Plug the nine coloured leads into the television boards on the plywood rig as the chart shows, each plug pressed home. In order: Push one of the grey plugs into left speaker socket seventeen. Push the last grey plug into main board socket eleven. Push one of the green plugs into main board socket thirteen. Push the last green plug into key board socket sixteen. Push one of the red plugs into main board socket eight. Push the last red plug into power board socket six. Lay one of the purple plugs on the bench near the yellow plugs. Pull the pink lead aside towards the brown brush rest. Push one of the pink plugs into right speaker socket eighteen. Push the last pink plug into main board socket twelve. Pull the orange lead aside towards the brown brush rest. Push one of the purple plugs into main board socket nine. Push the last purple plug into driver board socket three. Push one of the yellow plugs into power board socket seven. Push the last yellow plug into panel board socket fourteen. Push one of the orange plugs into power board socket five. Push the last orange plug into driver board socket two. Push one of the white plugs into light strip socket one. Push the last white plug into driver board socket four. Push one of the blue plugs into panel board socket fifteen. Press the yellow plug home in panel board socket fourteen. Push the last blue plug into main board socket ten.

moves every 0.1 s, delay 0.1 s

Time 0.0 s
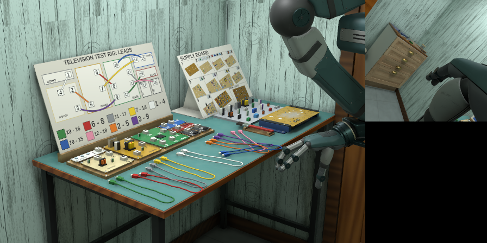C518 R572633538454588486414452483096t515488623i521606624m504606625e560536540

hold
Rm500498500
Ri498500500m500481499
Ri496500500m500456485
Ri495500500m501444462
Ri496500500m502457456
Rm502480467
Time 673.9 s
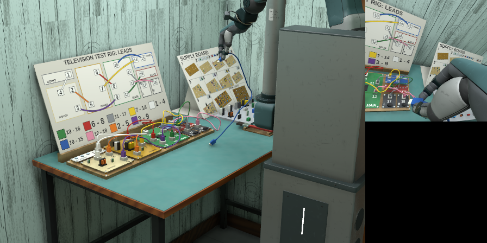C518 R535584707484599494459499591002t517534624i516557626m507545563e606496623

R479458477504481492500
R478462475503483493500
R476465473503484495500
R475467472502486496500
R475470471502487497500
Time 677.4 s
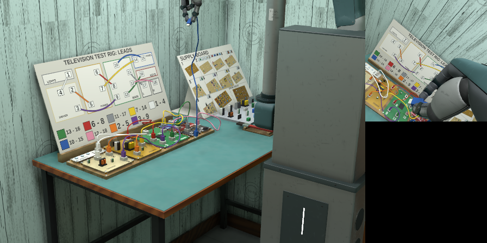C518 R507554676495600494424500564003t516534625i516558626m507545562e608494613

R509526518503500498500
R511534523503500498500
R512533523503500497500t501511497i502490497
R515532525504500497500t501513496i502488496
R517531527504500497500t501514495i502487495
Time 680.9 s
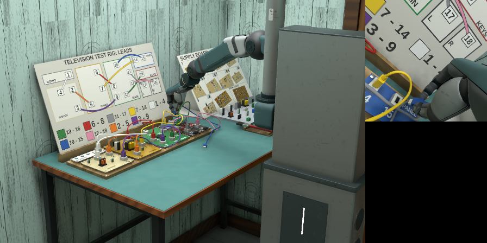C518 R494660764501599514430491571002t516534624i516558626m507545562e566575675

R496501491
hold
R500500499
hold
hold
R499502498500497497500
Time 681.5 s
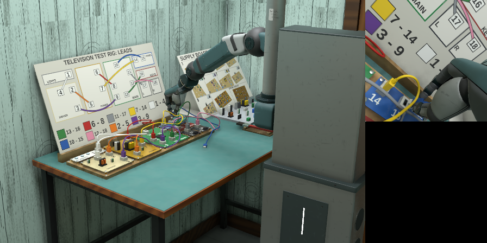C518 R493661762501599514429491570002t516534624i516559626m507545562e565573674

R498505497500494494500t500507498m500500501
R497505498500495495500
R498504501t499506499m500500502
R499503502
R499503502t499506499
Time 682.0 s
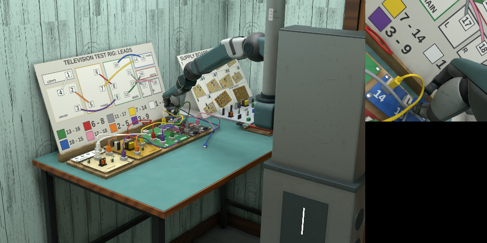C518 R492663761506599514425496566003t516534624i516558626m507545564e564579674

R500503500m500499501
R500502497t501507498i502491497
R499501495t501509498
R496500494t501510497i502489496m500501499
R496501494499500501500t501511497i501488496
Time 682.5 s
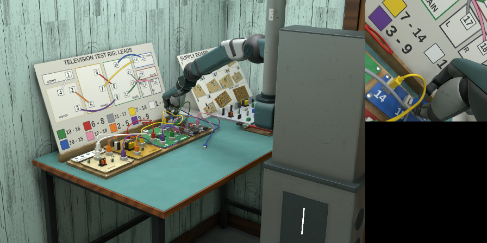C518 R492663761506599514425495566002t515533625i516558626m507544565e564578673

R496501494499501501500t502512497i502487496m500501498
R496501494498502502500t502513496i502486495
R496502495497503502500
R497501497t502512497i502488496
R499501500499501501500t502513496i502487495
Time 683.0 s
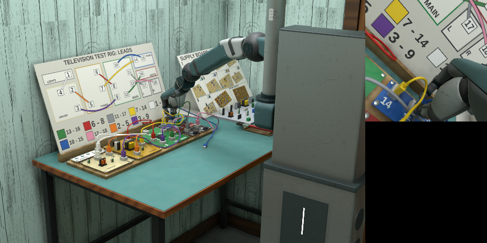C518 R490663758504599511427495568002t513533624i516557626m507545563e563578673

R501501500t503514496i502486495
R502501500
R502501500500500500500
R500501500
hold
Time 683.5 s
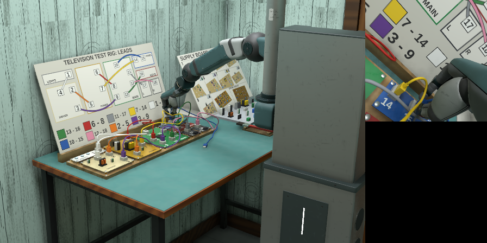C518 R490663759503599511427495569002t513533625i516557626m507545563e563578673

hold
hold
hold
hold
R501501501495508505500
R501501502492515508500t503515496i503485495
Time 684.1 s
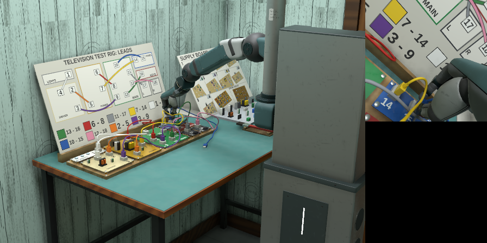C518 R490663759500600507433495574002t513533625i516557626m507545563e563578673

R502502501495509505500t503515495
R502503499500500500500
R501503499500501501500
R501503500498505504500
R500503501499503502500
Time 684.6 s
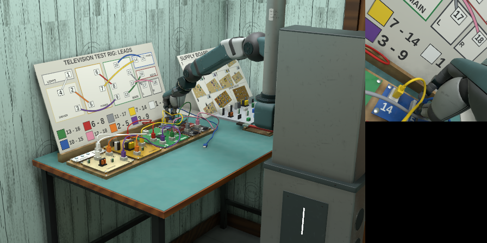C518 R490664759495600504438494579002t513534624i517557626m507545563e564577673

R500504501501498499500
R500504499503496498500
R501505498503496499500
R501505499501500501500
R501505500499503502500
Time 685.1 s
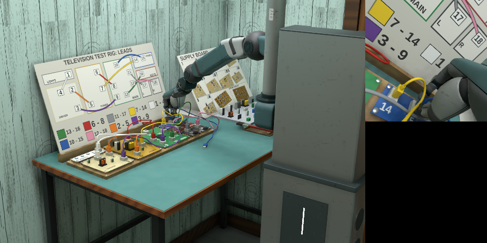C518 R490664759495600507437491577002t513534624i517557626m507545563e564576673

R501506501498503502500
hold
hold
hold
R499506500501498499500t503518494i502482492
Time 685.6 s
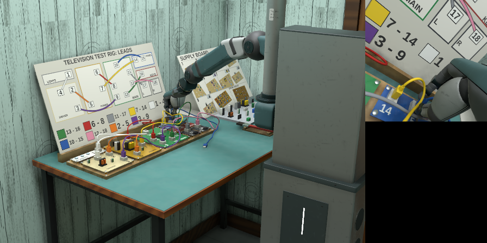C518 R490664759494600506438491578002t513534624i517557626m507545563e564576673

R499507500502497498500t503519494i502481492
R501508500500500500500
R503507500498503502500
R504508500499501500500
R503509499501498498500
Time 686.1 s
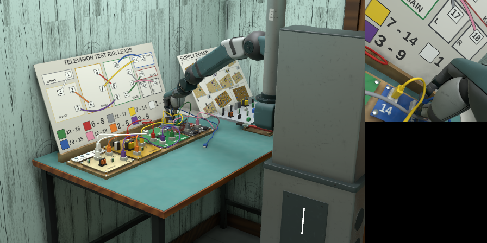C518 R491664759494600507438491578002t513534624i516556626m507545563e564576674

R501509499500499499500
R500510500498502501500
R500510500498501500500
R500509500500499498500
R500507500
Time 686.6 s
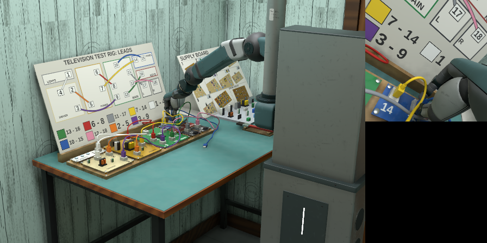C518 R490665759495600507438491578002t513533624i516556626m507545563e564578673

R502507499500500500500
hold
hold
R501507500
Rt504520493i503480492
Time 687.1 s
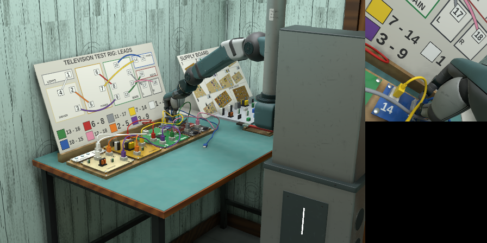C518 R490665759494600507438491578002t513534624i516556626m507545563e564577673

hold
R502507499
hold
R501507500
hold
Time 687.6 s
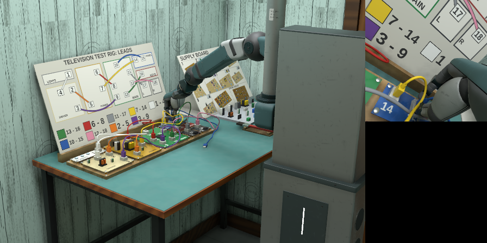C518 R490665759494600507438491578002t514534624i517556626m507545563e564577674

hold
R500505499
R499503499
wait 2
Rt503518494i502482492m500500501
Rt502509497i500492496m500499505
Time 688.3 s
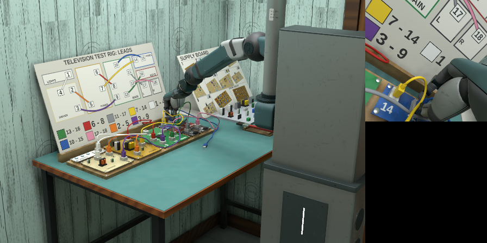C518 R490665759494600507438491578002t513534624i518556626m507545563e564577673

Rt502500500i499503499m500499506
Rt502496500i499507500m500498509
Ri498507500m499499509
Rt502497500i498506500m499500508
Ri499502500
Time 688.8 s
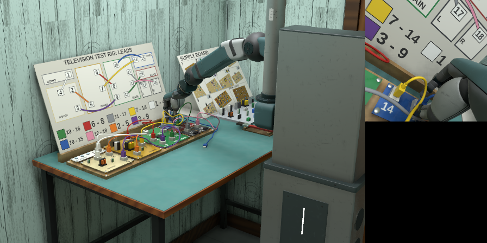C518 R490666759494600507438491578008t515530624i515564625m506543573e564577673

Rm500501504
R499497498t499500500i500499500
R496489496500499500500
R494479494500498499500i500499500
R494473494499498498500
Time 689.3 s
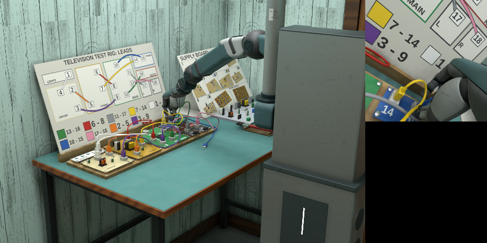C518 R488660757495600507436492577009t515530624i515564626m506544577e563573673

R494467493497499497500m500500498
R493463491495499496500
R493469492495499496500
R496484495497499497500m500499499
R499496499
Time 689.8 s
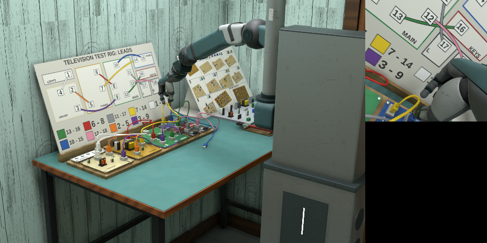C518 R486647754500600500435500576009t515530624i516563626m506544575e562567671

hold
hold
R498513499506494500500t501500500i500501500
R496527498511489500500
R497533497510491500500
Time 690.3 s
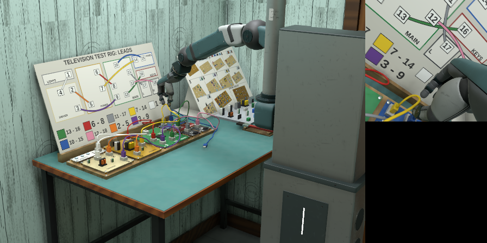C518 R485652754500600508429495570008t515530624i516563625m506543575e562568671

R499529497506495500500
R500523496i499501500
R499517494501499500500
R497512492500499500500
R496507491500499500500
